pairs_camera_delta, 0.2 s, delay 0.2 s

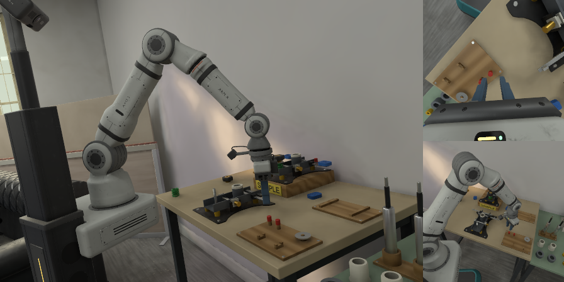R 166 173 1000, 14 98 13, 15 -15 98, 28. Base. Camera 417, -14 -98 -13

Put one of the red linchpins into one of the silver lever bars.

position x=+5 y=+23 z=-9 rotation rx=+0.8 ry=+4.8 rz=+0.7
